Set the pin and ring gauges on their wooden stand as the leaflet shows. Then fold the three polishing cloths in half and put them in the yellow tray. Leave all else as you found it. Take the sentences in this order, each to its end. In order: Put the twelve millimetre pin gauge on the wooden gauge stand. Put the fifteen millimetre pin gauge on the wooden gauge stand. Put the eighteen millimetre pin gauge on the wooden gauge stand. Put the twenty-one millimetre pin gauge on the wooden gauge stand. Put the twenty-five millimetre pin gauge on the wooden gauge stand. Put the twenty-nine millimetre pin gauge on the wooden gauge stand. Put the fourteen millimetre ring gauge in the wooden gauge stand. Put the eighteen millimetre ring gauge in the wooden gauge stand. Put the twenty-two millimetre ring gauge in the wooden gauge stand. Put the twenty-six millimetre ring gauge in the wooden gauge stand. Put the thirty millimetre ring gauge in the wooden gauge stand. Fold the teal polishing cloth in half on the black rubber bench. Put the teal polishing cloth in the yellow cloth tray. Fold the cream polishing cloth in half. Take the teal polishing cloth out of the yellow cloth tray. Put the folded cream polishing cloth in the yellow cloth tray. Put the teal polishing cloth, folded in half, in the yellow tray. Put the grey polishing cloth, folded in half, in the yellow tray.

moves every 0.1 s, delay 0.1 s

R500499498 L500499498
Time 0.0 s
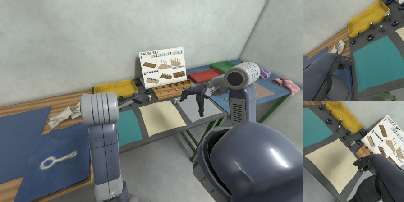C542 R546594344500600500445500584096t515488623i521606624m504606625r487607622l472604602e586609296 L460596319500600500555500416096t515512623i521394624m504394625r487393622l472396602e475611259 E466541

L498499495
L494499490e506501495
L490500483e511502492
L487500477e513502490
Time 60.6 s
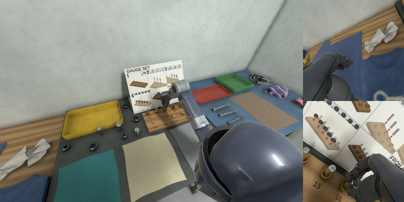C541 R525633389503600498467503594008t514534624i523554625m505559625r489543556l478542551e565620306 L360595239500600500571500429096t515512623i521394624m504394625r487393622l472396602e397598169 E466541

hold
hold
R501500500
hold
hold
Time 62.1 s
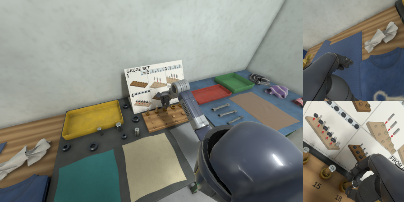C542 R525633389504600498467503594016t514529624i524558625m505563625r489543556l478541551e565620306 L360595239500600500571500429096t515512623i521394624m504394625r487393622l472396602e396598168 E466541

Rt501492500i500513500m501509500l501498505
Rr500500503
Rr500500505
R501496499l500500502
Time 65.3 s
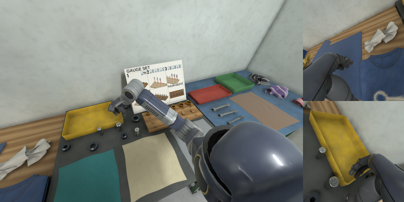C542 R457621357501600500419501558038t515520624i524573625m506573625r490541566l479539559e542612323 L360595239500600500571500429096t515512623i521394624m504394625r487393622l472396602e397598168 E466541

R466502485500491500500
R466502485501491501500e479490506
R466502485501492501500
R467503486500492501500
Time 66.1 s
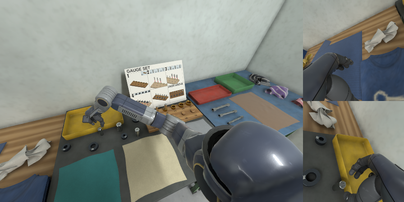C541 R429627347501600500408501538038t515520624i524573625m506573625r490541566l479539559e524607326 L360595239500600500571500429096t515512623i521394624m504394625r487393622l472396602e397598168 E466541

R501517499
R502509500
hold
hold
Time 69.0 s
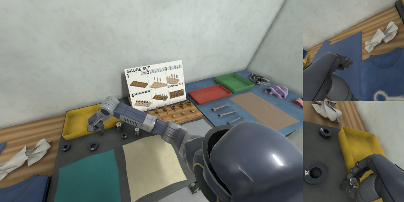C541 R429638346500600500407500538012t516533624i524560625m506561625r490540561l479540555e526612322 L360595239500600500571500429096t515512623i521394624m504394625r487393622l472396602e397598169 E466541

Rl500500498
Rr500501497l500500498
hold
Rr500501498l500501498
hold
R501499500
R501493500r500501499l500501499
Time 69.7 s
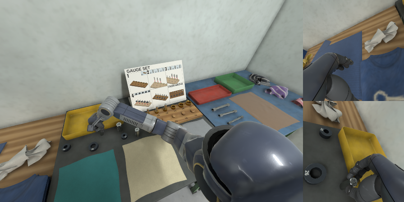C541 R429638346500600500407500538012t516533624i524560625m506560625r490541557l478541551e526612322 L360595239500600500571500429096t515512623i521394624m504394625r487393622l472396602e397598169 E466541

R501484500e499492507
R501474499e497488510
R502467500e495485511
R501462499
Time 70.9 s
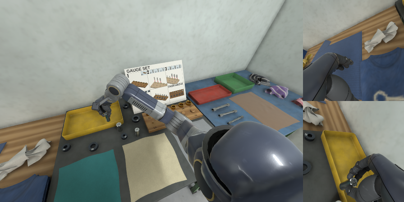C542 R445614353500600500413500549012t516533624i524560625m506560625r490542556l478542551e531605329 L360595239500600500571500429096t515512623i521394624m504394625r487393622l472396602e397598168 E466541

R536500515500507500500t502527489i497485495r499501499e522507495
R536499515500508499500e521506495
R537499515500508499500e520506494
R537499516500508500500e520506493
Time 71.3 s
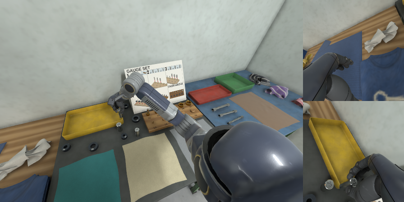C542 R460614359500600500419500559012t515533624i524560626m506560625r490543556l478542551e541608326 L360595239500600500571500429096t515512623i521394624m504394625r487393622l472396602e397598168 E466541

R537499516500508500500e520505493
R536499515500508500500e519504493
R536499515500507500500e517504493
R536499515500507500500e516504493
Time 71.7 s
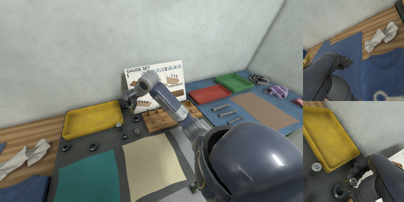C542 R476614366499600500427499568012t515533624i524560626m506560625r490543556l478542551e550611323 L360595239500600500571500429096t515512623i521394624m504394625r487393622l472396602e397599168 E466541

R536499515500508500500e516503493
R536499515500508499500
R536499515500508499500
R536499516500508500500
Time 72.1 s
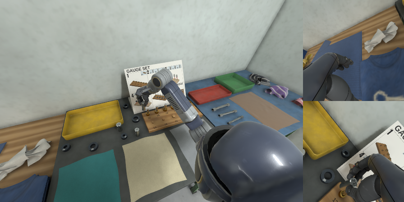C542 R492614373500600500435500576012t515533624i524560626m506560625r490543556l478542551e557612319 L360595239500600500571500429096t515512623i521394624m504394625r487393622l472396602e397598168 E466541

R536499516500508500500
R536499515500508500500
R536500515500507500500e514498495
R536500515500507500500
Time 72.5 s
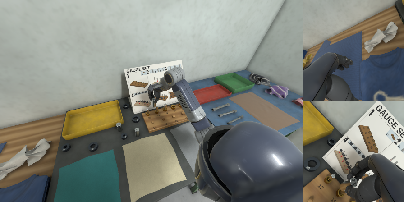C542 R508614380499600500445500584012t515533624i524560626m506560625r490543556l478542551e562613316 L360595239500600500571500429096t515512623i521394624m504394625r487393622l472396602e397598168 E466541

R536499515500508500500
R536498515500508500500
R536498515500508499500t503527489i496485494
R536498515501508499500
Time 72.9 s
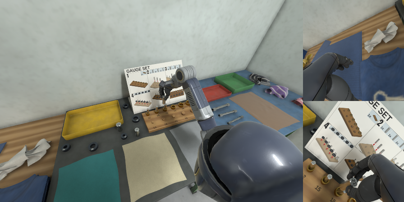C542 R524614386499600499455500589012t515533624i524560626m506560625r490543556l478542551e567612314 L360595239500600500571500429096t515512623i521394624m504394625r487393622l472396602e396598168 E466541

R534500515501508500500
R530505513500507500500e509498496
R525511510500506500500
R515519505
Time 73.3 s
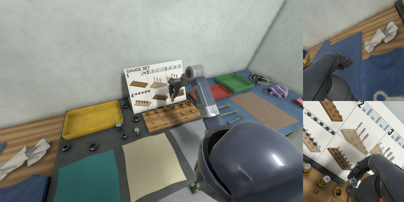C542 R538615393500600500465500594012t515533624i523560626m505560625r490543556l478542551e571611312 L360595239500600500571500429096t515512623i521394624m504394625r487393622l472396602e396598168 E466541

R507525501
R502523500
R500517499
R500509499
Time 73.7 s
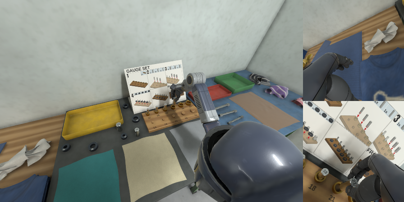C542 R540625394499600500467500594012t515533624i523560626m505560625r490543556l478542551e570615308 L360595239500600500571500429096t515512623i521394624m504394625r487393622l472396602e396598168 E466541

hold
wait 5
R500498498
hold
R500499499
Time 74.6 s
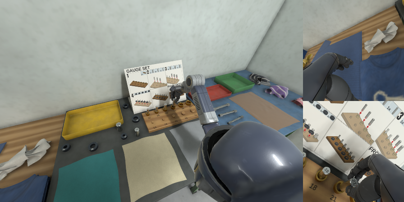C542 R540627394500600500467500594012t515533624i523560626m505560625r490543556l478542551e570616307 L360595239500600500571500429096t515512623i521394624m504394625r487393622l472396602e396598168 E466541

hold
Rt502527489
R500500499
R500501499
R500502499501500501500
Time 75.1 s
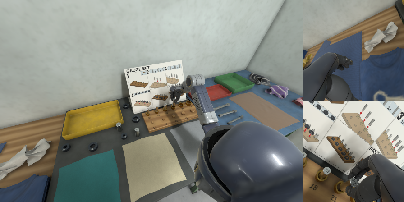C542 R540627394500600500467500594012t515533624i523560626m505560625r490543556l478542551e569616307 L360595239500600500571500429096t515512623i521394624m504394625r487393622l472396602e396598168 E466541

R500503499
R501503499501500501500
R501502499
hold
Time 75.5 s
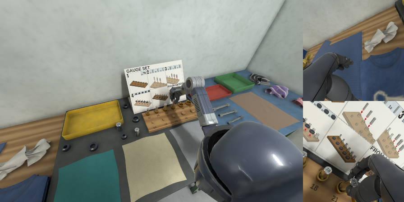C542 R540629394498600501467499594012t515533624i523560626m505560625r490543556l478542551e569618306 L360595239500600500571500429096t515512623i521394624m504394625r487393622l472396602e396598168 E466541

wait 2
R500500499
R500502498
R500504499
R501504499
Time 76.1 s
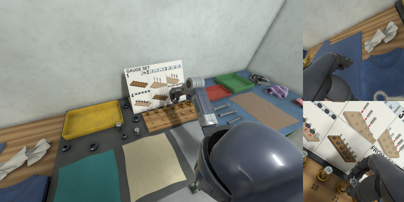C541 R540629393498600501467498594012t515533624i523560626m505560625r490543556l478542551e569618305 L360595239500600500571500429096t515512623i521394624m504394625r487393622l472396602e396598168 E466541

R501503499
R501503499
R501504499
R501503499t501526489
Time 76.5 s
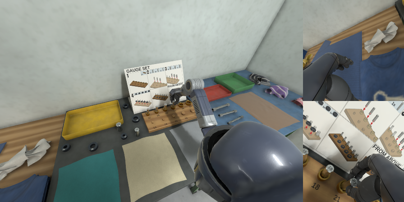C542 R540632393498600501467498594012t515533624i523560626m505560625r490543556l478542551e568619304 L360595239500600500571500429096t515512623i521394624m504394625r487393622l472396602e396598168 E466541

hold
R500501500
hold
R501502499
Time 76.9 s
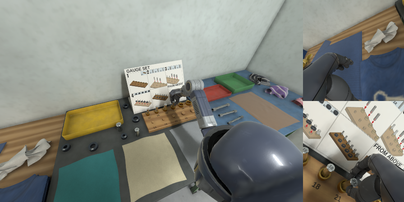C541 R540633394498600501467498594012t514533624i523560626m505560625r490543556l478542551e568620304 L360595239500600500571500429096t515512623i521394624m504394625r487393622l472396602e396598168 E466541

R501503499
hold
R501499500
hold
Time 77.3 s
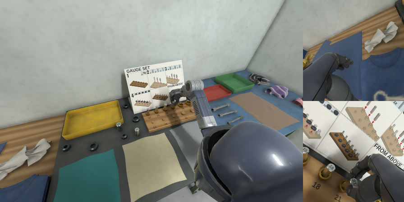C541 R540633394498600502467498594012t514533624i523560625m505560625r490543556l478542551e568620304 L360595239500600500571500429096t515512623i521394624m504394625r487393622l472396602e396598169 E466541

hold
hold
hold
hold
R501500499t501514496i499492497m500493497
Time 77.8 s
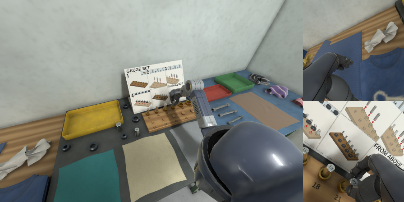C541 R540633394498600501467498594012t514533624i523560625m505560625r490543556l478542551e568620304 L360595239500600500571500429096t515512623i521394624m504394625r487393622l472396602e396598169 E466541

Rt500501500i500499500m500499500
Rt500499500i500502500m500501500
Rt500498500i500503500m500503500
Rt500497500i499504500m500504500
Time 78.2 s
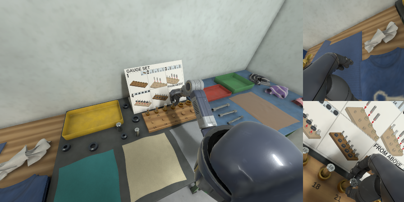C541 R540633393498600501467498594016t515531625i523562626m505561625r490543556l478542551e568620304 L360595239500600500571500429096t515512623i521394624m504394625r487393622l472396602e396598169 E466541

Rt500493500i500508500m500508500r500499502l500499501
Rt500488500i500513500m500513500r501497503l501498505
Ri501510500m501511500r500498506l500499504
Rr500499504l501498504
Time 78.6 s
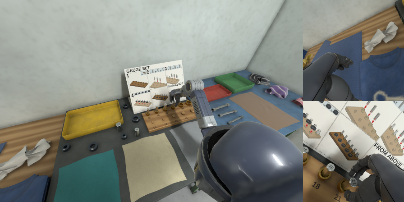C542 R540633393498600501467498594036t514521625i523573626m505572625r490541558l478540553e568620304 L360595239500600500571500429096t515512623i521394624m504394625r487393622l472396602e396598168 E466541

Rt501498500l501499504
Rr500500502l501499504
Rr500500502
R500496500r500500502
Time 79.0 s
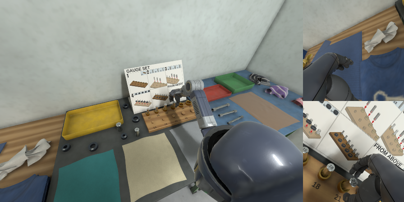C542 R540633393498600501467498594043t515518625i523576626m506576625r490540563l479539558e568620304 L360595239500600500571500429096t515512623i521394624m504394625r487393622l472396602e396598168 E466541

R500491499r500500502l500500501
R501483499r500500502
R501474499r500500502
R500476499
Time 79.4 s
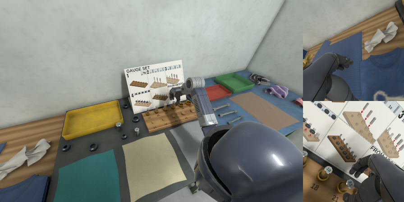C542 R540627393498600501467498594043t515518625i523576626m506576625r490540565l479539559e569618305 L360595239500600500571500429096t515512623i521394624m504394625r487393622l472396602e396598168 E466541

R500488499
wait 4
R501500500
hold
hold
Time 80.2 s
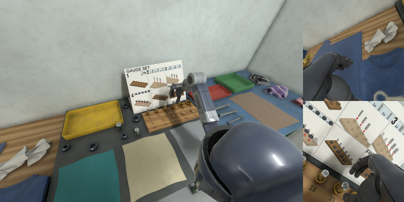C542 R540623394498600501467498594043t515518625i523576626m506576625r490540566l479539560e569616308 L360595239500600500571500429096t515512623i521394624m504394625r487393622l472396602e396598168 E466541

hold
R496497494
R491496487
R486495481500500499500
R482493477
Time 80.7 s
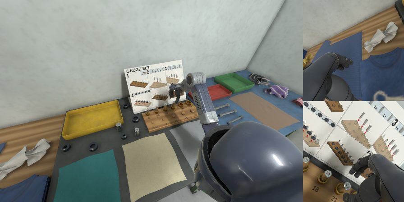C542 R538622391498600501467498594043t515518625i523576626m506576625r490540566l479539560e569617307 L360595239500600500571500429096t515512623i521394624m504394625r487393622l472396602e396598168 E466541

R479493474499499499500
R476495473e496504497
R474498474499498499500e495505497
R473500475500498500500e492506497
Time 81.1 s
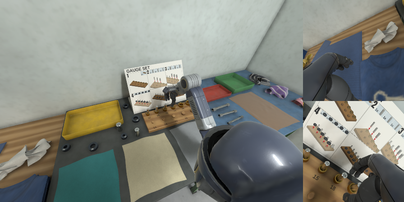C541 R528620381500600501466499594043t515518625i523576626m506576625r490540566l479539560e567619305 L360595239500600500571500429096t515512623i521394624m504394625r487393622l472396602e396598168 E466541

R472501476500498500500e491506497
R471501476500497500500
R471502476499497500500
R471502476499497500500
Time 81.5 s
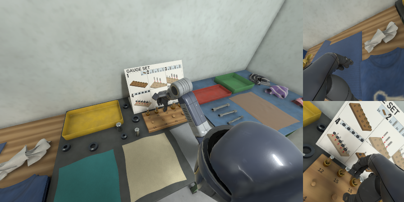C541 R516620370500600501463499593043t515518625i523576626m506576625r490540566l479539560e563622304 L360595239500600500571500429096t515512623i521394624m504394625r487393622l472396602e396598168 E466541

R472502476500497500500
R472502477
R472502476500498501500e491502502
R472502476499497501500e491501504
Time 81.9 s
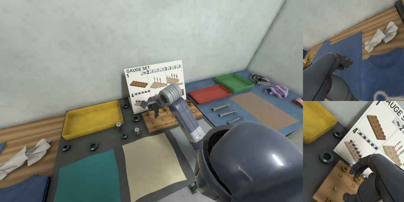C541 R503621360500600501460499592043t515518625i523576626m506576625r490540566l479539560e558625303 L360595239500600500571500429096t515512623i521394624m504394625r487393622l472396602e396598169 E466541

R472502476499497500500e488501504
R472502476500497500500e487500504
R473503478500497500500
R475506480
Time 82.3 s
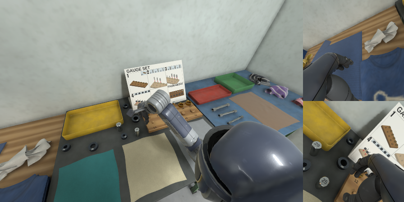C541 R490622350500600501456500590043t515518625i523576626m506576625r490540566l479539560e553625305 L360595239500600500571500429096t515512623i521394624m504394625r487393622l472396602e397598169 E466541

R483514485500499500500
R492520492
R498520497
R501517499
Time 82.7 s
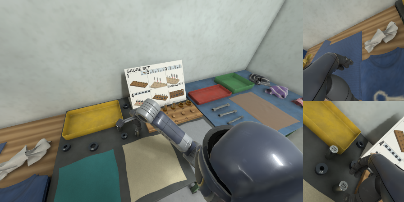C541 R481628344500600500454500589043t515518625i523576626m506576625r490540566l479539560e550628302 L360595239500600500571500429096t515512623i521394624m504394625r487393622l472396602e397598169 E466541

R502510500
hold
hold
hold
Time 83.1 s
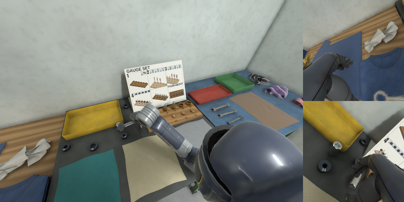C541 R481633344500600500454500589043t515518625i523576626m506576625r490540566l479539560e550630297 L360595239500600500571500429096t515512623i521394624m504394625r487393622l472396602e397598169 E466541

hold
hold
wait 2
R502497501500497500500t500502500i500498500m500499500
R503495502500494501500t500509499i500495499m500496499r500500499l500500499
